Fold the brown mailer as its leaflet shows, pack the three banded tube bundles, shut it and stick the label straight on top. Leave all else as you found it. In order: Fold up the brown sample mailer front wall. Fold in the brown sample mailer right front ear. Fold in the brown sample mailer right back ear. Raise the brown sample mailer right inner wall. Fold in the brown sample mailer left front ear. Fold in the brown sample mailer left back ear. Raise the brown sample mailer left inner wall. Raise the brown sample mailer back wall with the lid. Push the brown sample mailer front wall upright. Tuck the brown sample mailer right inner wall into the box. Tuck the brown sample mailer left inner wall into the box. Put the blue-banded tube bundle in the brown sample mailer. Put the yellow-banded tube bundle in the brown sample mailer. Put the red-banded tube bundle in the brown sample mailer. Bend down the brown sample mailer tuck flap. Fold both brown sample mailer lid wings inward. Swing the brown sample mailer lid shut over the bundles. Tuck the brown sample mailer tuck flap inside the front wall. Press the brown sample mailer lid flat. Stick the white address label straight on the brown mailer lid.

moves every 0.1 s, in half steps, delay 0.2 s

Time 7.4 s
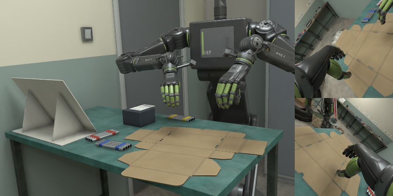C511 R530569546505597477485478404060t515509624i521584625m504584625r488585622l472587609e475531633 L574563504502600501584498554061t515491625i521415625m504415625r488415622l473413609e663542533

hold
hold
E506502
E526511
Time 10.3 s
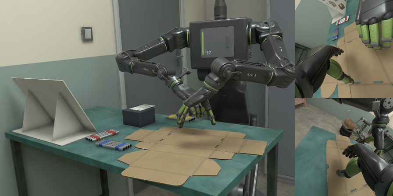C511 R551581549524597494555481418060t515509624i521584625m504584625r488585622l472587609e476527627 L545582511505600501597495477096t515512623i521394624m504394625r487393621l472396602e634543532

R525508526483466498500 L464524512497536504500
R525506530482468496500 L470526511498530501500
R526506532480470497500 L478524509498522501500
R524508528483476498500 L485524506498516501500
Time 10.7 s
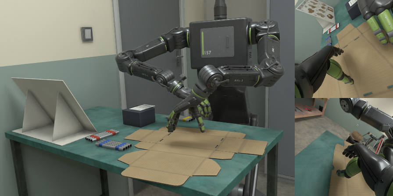C511 R556584554528595489572471437060t515509624i521584625m504584625r488585622l472587609e476527627 L536588513503600499588496452096t515512623i521394624m504394625r487393621l472396602e621541534

R518512522487482498500 L493524504500510500500
R512520514492486497500 L499514503
R509522509495492498500
R507514505497496499500
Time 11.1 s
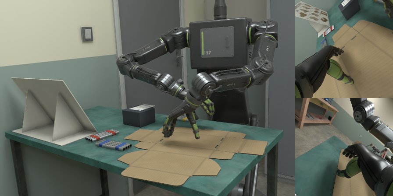C511 R561587559533593483581463454060t515509624i521584625m504584625r488585622l472587609e476532630 L533594514504600498582496443096t515512623i521394624m504394625r487393621l472396602e613539537

hold
hold
hold
hold
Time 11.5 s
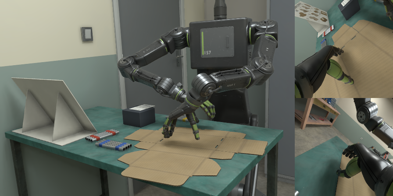C511 R561590560534593483582462457060t515509624i521584625m504584625r488585622l472587609e477535632 L533594514503600498582496443096t515512623i521394624m504394625r487393621l472396602e612540537

hold
R504496500
L503496501
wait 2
L503498501
hold
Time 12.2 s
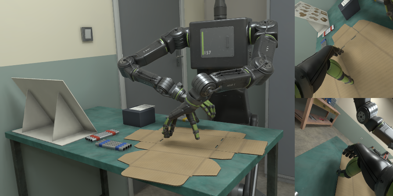C511 R561590560534593483582462457060t515509624i521584625m504584625r488585622l472587609e477535631 L533594514503600498582496443096t515512623i521394624m504394625r487393621l472396602e612539537

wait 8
R501506502 L503504501
R501512502 L502512504
R500514500 L503516505
R500514500 L503514505
R501508502 L502508504
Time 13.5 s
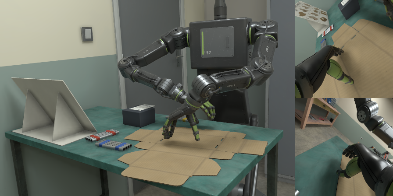C511 R561591560534593483582462457060t515509624i521584625m504584625r488585622l472587609e478536632 L533595514503600498582496443096t515512623i521394624m504394625r487393621l472396602e612540538

hold
hold
hold
hold
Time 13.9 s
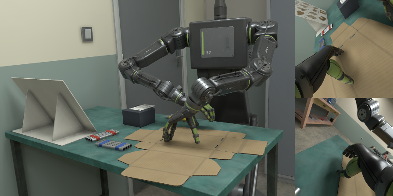C511 R561593560534593483582462457060t515509624i521584625m504584625r488585622l472587609e478537632 L533598515503600498582496443096t515512623i521394624m504394625r487393621l472396602e612541538

hold
L503500501
L503504501
L503508501
L503508501
L503498501
hold
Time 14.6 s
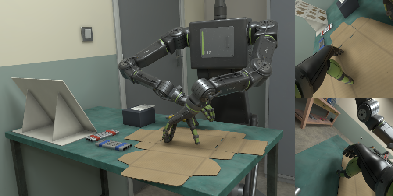C511 R561593560534593483582462457060t515509624i521584625m504584625r488585622l472587609e478537632 L533599515503600498582496443096t515512623i521394624m504394625r487393621l472396602e611541539

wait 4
Lm499500500
hold
hold
L504504503
L503510501
L503514501
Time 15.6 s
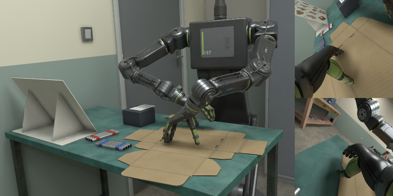C511 R561593560534593483582462457060t515509624i521584625m504584625r488585622l472587609e478537632 L533599515503600498582496443096t515512623i521394624m504394625r487393621l472396602e611541539

L503520501
L505524502
L506528503498500496500
L509532504m499498502
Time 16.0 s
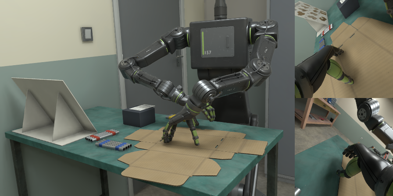C511 R561593560533593483582462457060t515509624i521584625m504584625r488585622l472587609e478537632 L532600515501600499582499443096t515512623i521394624m505395624r487393621l472396602e611541539

L511532508
L510532511
L509532509m499497503
hold
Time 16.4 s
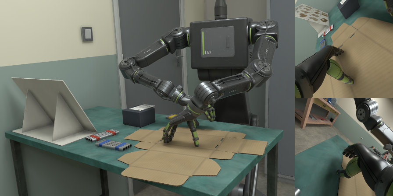C511 R561593560533593483582462457060t515509624i521584625m504584625r488585622l472587609e478537632 L532600515498600499582502443096t515512623i521394624m504395624r487393621l472396602e612542539

Lt502500500m500496503
L508534507
L507538505m501495502
R498502501 Lt502499500
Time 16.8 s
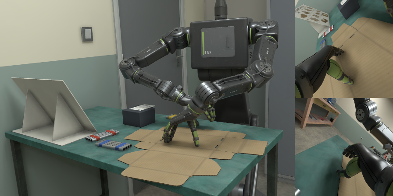C511 R561593560533593483582462457060t515509624i521584625m504584625r488585622l472587609e478537632 L532600515497600500582502443096t514512623i521394624m503395625r487393621l472396602e613543539

R497506499 L508540507m500494502
R497510499 Lm500494502
R499510498
R499510498 Lt502498500m500494501
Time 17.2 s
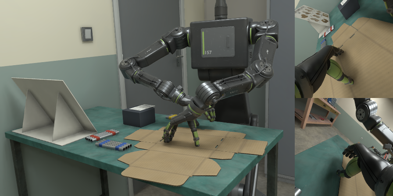C511 R561594560533593483582462457060t515509624i521584625m504584625r488585622l472587609e479538632 L532600515496600500582503443096t515512622i521394624m504395625r487393621l472396602e612543539

R497510499 Lt502497501
R497500499 Lt502496501m500494501
Lt502495502m500494501
hold
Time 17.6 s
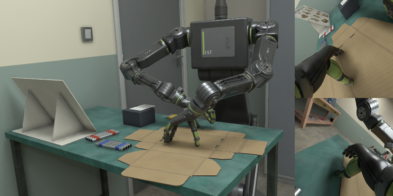C511 R561596560533593483582462457059t515510624i521584625m504584625r488585622l472587609e479539632 L533600515496600500582503443096t515512622i521394624m504394625r487393621l472396602e613543539

Lt502496501
Lm500494501
hold
Lm500494501
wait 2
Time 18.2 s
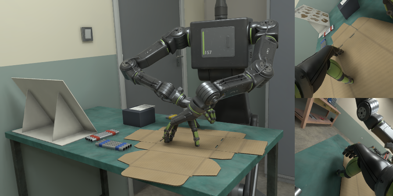C511 R562596560533593483582463457060t515509624i521584625m504584625r488585622l472587609e479539632 L533600515497600499582502443096t515510623i521394624m504393625r487393621l472396602e613543539

hold
Rt499499500
Lt501498500
hold
hold
Lt501497501
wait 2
Rt500499500
R495500498
R493498495
R493498490 Lt501497500
R494500488
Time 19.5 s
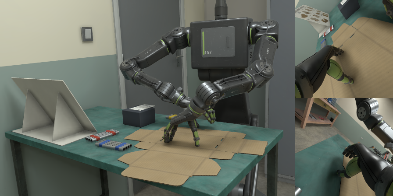C511 R561596560533593483582463457060t515509624i521584625m504584625r488585622l472587609e479539632 L533600515496600499582503443096t515511623i521394624m504394625r487393621l472396602e613543539

R493500490
R493500490t500501500 Lt501496501
R493500490
R493500490
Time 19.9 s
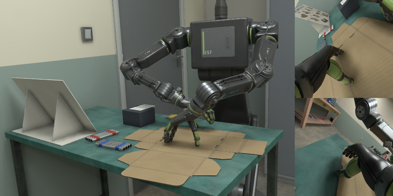C511 R560595558533593483582463457060t515509624i521584625m504584625r488585622l472587609e479539631 L533600515497600499582502443096t515511622i521394624m504393625r487393621l472396602e613543539

R492500489
R491500487
R497500499500500500500t495500500 Lt502496501
Rt492500500
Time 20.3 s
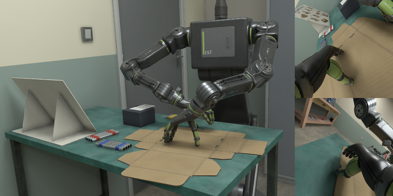C511 R559595556533593483582463456060t519509625i521584625m504584625r488585622l472587609e480540631 L533600515496600499582503443096t515511622i521394624m504393625r487393621l472396602e613543539

Rt492500500
hold
R496500497t493500499
hold
Rt493501499
Rt492501499
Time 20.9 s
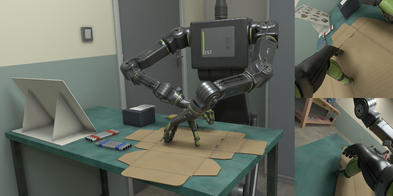C511 R560595557533593483582463456060t517509624i521584625m504584625r488585622l472587609e480539631 L533600515496600499582503443096t515511622i521394624m504393625r487393621l472396602e613543539

R495500494 Lm500495501
R493500490494500501500
R491500487490500503500
R492498489486500507500t490501500
R494496492482498509500
R495494494480498510500t486501500 Lm501495501
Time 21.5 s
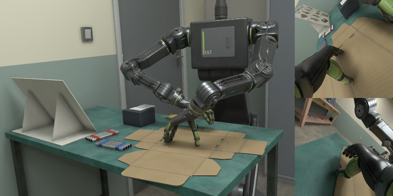C511 R559595556532593480582462457060t520509624i521584625m504584625r488585622l472587609e480540631 L533600515496600499582502443096t515511622i521394624m504393625r487393621l472396602e612543539

R494492497477500512500t485501499
R495486496472500515500t484501499
R495482496468498517500t483500498
R497476495465498516500t482500498
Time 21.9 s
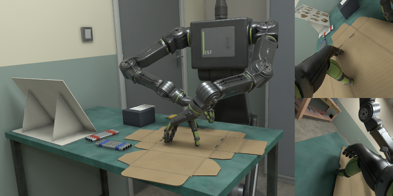C511 R559594557525591467585463462059t520510625i521584625m504584625r488585622l472587609e478538633 L533600515496600499582502443096t515511622i521394624m504393625r487393621l472396602e612543539

R495470491465498516500t481500498 L506542511t504497501
R491464482470498516500t480500498 Lm502497501
R486462473477498512500t479500497 Lm503497501
R483466468488498506500t489499499 Lt505497501
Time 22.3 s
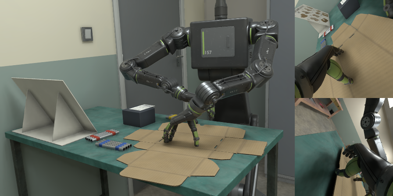C511 R559589557515584448589466470059t520510625i521584625m504584625r488585622l472587609e478540639 L533600515496600499582502443096t514510622i521394624m503392625r487393621l472396602e612543539

R483468468t509499501 Lm503497501
R478472462502500499500t513499502 L510544511m503498502
R474478455507500496500t510500501 Lm502498502
R470488446514500493500t505500500
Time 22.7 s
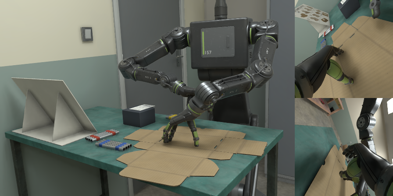C511 R556581550512580442591467473060t507509624i521584625m504584625r488585622l472587609e477538638 L532600515497600499582502443096t515511622i521394624m504392624r487393621l472396602e612543539

R467496441520500490500t502500500e505478453
R469510440527500486500e518516461 Lm502499502
R472522447527498483500e526532464
R480524461520500487500
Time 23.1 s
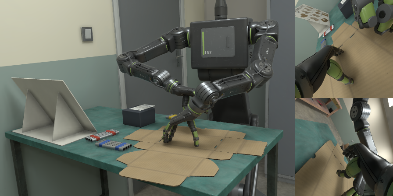C511 R549579538516586452589466469060t515509624i521584625m504584625r488585622l472587609e476529628 L532600515497600499582502443096t515511622i521394624m504393625r487393621l472396602e612543539

R486522473513500491500 Lm502499503
R493512486507500496500
hold
R498500501 L510544511m502500503
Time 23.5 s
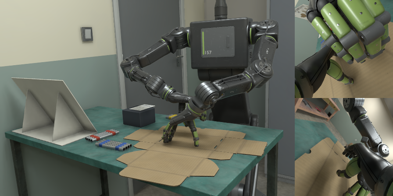C511 R546585531524590464586463464060t515509624i521584625m504584625r488585622l472587609e481535621 L532600515497600499582502443096t516511622i521394624m504393625r487393621l472396602e612543539

Lm502500502
hold
hold
hold
R497502499
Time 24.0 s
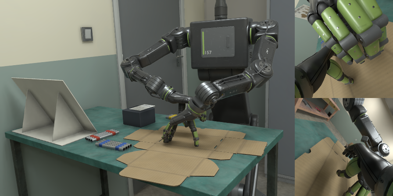C511 R546585531524590465586463464060t515509624i521584625m504584625r488585622l472587609e482536620 L532600514496600499582503443096t516511622i521394624m504393625r487393621l472396602e612543539

R495502498 Lm501501502
hold
Lt502497501
hold
Lt502496501
hold
R498500501
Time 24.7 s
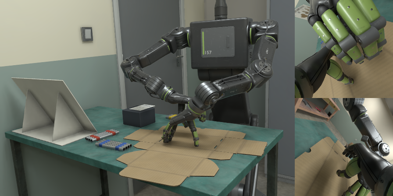C511 R545585531524590465586463464060t515509624i521584625m504584625r488585622l472587609e482536620 L532600515496600499582502443096t516511622i521394624m504393625r487393621l472396602e612543539

R502488508
R507472517502500499500 Lm501501503
R517468532505500497500
R523476549509500495500 Lm501502503
R527484556511500494500e482476521
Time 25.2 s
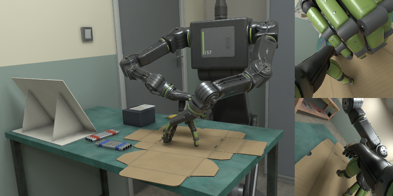C511 R547581533524591466585463463060t515509624i521584625m504584625r488585622l472587609e480534621 L532600515496600499582502443096t516511623i521394624m504393625r487393621l472396602e612542539

R530488559511500494500
R530492559512500494500 Lt502496501
R530498559512500494500
R530508557512500494500
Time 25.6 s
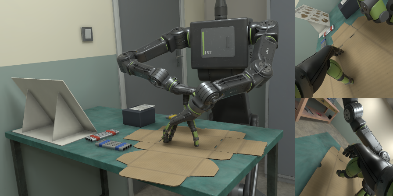C511 R554578546528592472584463461060t515509624i521584625m504584625r488585622l472587609e477529626 L532600515496600499582503443096t516511622i521394624m504393625r487393621l472396602e612543539

R529518555512500494500 Lt501496501
R522534543509500495500e501510511 L510544511m502502502
R514552527507500496500e505520506
R506554511
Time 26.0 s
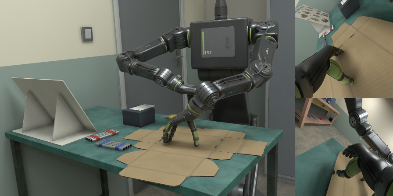C511 R560581559532593480582463457060t515509624i521584625m504584625r488585622l472587609e475528630 L532600515496600499582503443096t515511622i521394624m504393625r487393621l472396602e612543539

R500544500 Lt502496501
R498532496 Lm502502503
R496524497
R497514499
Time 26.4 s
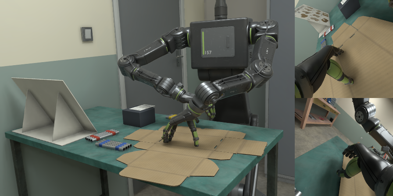C511 R562591561533593483582463456060t515509624i521584625m504584625r488585622l472587609e477534631 L532600515496600499582502443096t515511622i521394624m504393625r487393621l472396602e612543539

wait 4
Lm502503503
Lt503496501
hold
hold
hold
R500502500491500505500
R500504504482500509500
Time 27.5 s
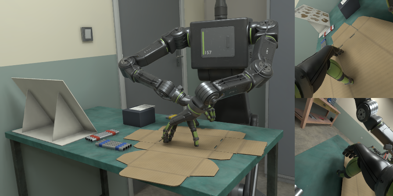C511 R561594561533593482582463456060t515509624i521584625m504584625r488585622l472587609e478536631 L532600515496600499582503443096t515511622i521394624m504393625r487393621l472396602e612543539

R501506506475500513500
R502506508470500516500
R506506508468500517500
R506506508467500515500
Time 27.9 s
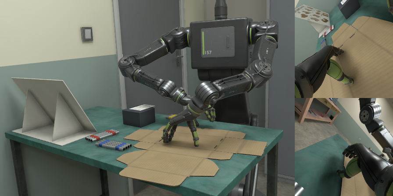C511 R561595561527592472584463460060t515509624i521584625m504584625r488585622l472587609e477535632 L532600515496600499582503443096t515511622i521394624m504393625r487393621l472396602e612543539

R502506504468500517500
R498506501468500517500
R494504492470500516500 Lt503496501
R489498483475500513500
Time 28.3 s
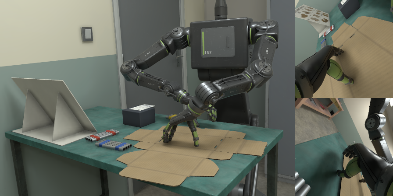C511 R562596562516585450589465469060t515509624i521584625m504584625r488585622l472587609e480543641 L532600515496600499582503443096t516511622i521394624m504393625r487393621l472396602e612543539

R487484475
R486470473
R487462475504500498500 Lm503503503
R488460477505500497500
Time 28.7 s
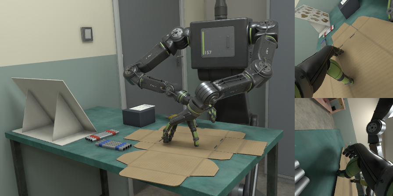C511 R560594559508577436592469475060t515509624i521584625m504584625r488585622l472587609e482547646 L532600515496600499582503443096t515511622i521394624m504393625r487393621l472396602e612543539

R486462478507500496500
R484464474507500496500
R480466465509500495500
R476472458511500494500
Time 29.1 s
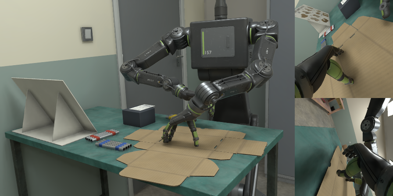C511 R558586554510578439591468474060t515509624i521584625m504584625r488585622l472587609e478540640 L532600515496600499582503443096t516511622i521394624m504393625r487393621l472396602e612543539

R475482457512500494500
R475490457512500494500
R475496457515500494500e499454455
R472506451520500492500e512506471
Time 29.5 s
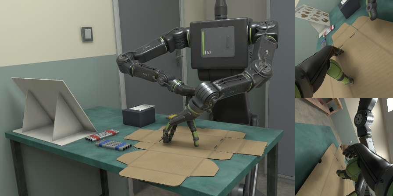C511 R554580546513582445590466471060t515509624i521584625m504584625r488585622l472587609e475528630 L532600515496600499582503443096t516511622i521394624m504393625r487393621l472396602e612543539

R472518447527500486500e522544477
R477524456523500484500e524542476 Lm502503504
R483524468517500489500e522532477
R490516480511500494500e513518486 Lm501503503
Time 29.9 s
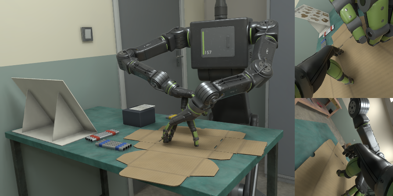C511 R548582536519589458587465466060t515509624i521584625m504584625r488585622l472587609e477527622 L532600515496600499582503443096t516511622i521394624m504393625r487393621l472396602e612543539

hold
hold
hold
hold
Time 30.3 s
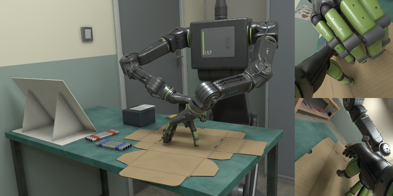C511 R546585531524591466586464463060t515509624i521584625m504584625r488585622l472587609e480532619 L532600515496600499582503443096t516511622i521394624m504394626r487393621l472396602e612543539

hold
R502484508
R507470519502500499500
R517470536505500497500 Lm501502502
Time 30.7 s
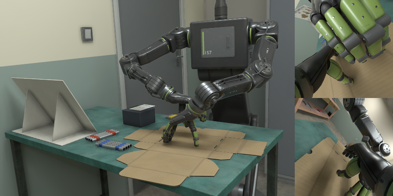C511 R546585532524591466586464463060t515509624i521584625m504584625r488585622l472587609e480531619 L532600515496600499582503443096t516511622i521394624m504394626r487393621l472396602e612543539

R524478551509500495500
R527484556511500494500e485476519
R530488557510500493500e486474516
R530494557511500492500e488478515
